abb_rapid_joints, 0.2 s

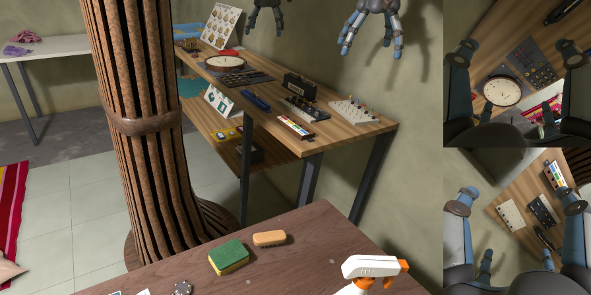R joints 64 47 -92 104 48 -97 -53, 612 -288 1199, 0 0 -100, 0 100 0, 195, tips 0 -110 179, 109 0 179, 0 109 179, -109 0 179. L joints -38 35 73 89 -34 -98 53, 663 340 1143, 0 0 -100, 0 -100 0, 195, tips 0 110 179, 110 0 179, 0 -110 179, -110 0 179. Torso joints 785. Base. Camera -322 -910 1447, 42 72 -55, 87 -50 0
T_ROB_R: MoveAbsJ [64.1,47.3,-92.4,103.6,47.7,-97.4,-52.5], vmax, fine, tool0;
T_ROB_R: g_MoveTo 195.4;
T_ROB_R: Set_thumb [0.0,-109.6,178.9];
T_ROB_R: Set_index [109.4,0.0,179.0];
T_ROB_R: Set_middle [0.0,109.4,179.0];
T_ROB_R: Set_ring [-109.4,0.0,179.0];
T_ROB_L: MoveAbsJ [-38.5,35.0,73.3,88.8,-33.7,-98.4,53.0], vmax, fine, tool0;
T_ROB_L: g_MoveTo 195.4;
T_ROB_L: Set_thumb [0.0,109.7,178.8];
T_ROB_L: Set_index [109.8,0.0,178.8];
T_ROB_L: Set_middle [0.0,-109.8,178.8];
T_ROB_L: Set_ring [-109.8,0.0,178.8];
Set_torso [784.9];
Set_base [0.0,0.0,0.0];

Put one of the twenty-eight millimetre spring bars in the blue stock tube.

T_ROB_R: MoveAbsJ [64.7,47.2,-92.5,103.7,47.8,-97.2,-52.9], vmax, fine, tool0;
T_ROB_L: MoveAbsJ [-39.0,34.8,73.3,89.2,-33.7,-98.5,53.2], vmax, fine, tool0;
Set_base [2.5,17.6,0.0];
